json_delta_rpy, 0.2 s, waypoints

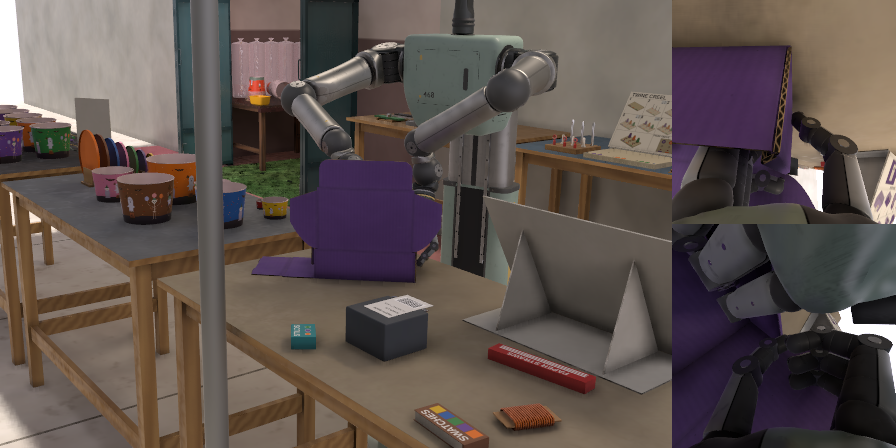R 550 145 99, 1 76 -64, -37 60 71, 0, tips 0 1 145, 23 11 108, 0 12 108, -23 11 108. L 496 128 31, 48 15 -87, -38 92 -5, 7, tips 0 17 145, 23 -10 145, 0 -8 147, -23 -5 147. Base. Camera 2153 1114 625, -78 -58 -25, -60 80 1

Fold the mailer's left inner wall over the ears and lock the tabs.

{"right": {"position": {"x": -0.6, "y": 0.9, "z": -1.3}, "thumb": {"thumb_x": 0.0, "thumb_y": -0.4, "thumb_z": 0.2}, "index": {"index_x": 0.0, "index_y": -0.6, "index_z": 0.7}, "middle": {"middle_x": 0.0, "middle_y": 0.2, "middle_z": 0.5}, "ring": {"ring_x": 0.0, "ring_y": 0.2, "ring_z": 0.9}}, "left": {"position": {"x": -0.2, "y": -0.3, "z": -0.7}, "rotation": {"roll": 0.1, "pitch": 0.4, "yaw": 0.5}, "grip": 0.00, "thumb": {"thumb_x": 0.0, "thumb_y": -4.9, "thumb_z": -2.0}, "index": {"index_x": 0.0, "index_y": 2.3, "index_z": -0.4}, "middle": {"middle_x": 0.0, "middle_y": 2.1, "middle_z": -0.6}, "ring": {"ring_x": 0.0, "ring_y": 2.8, "ring_z": -1.6}}, "base": {"forward": 0.0, "left": -0.4, "turn_left": 0.0}}
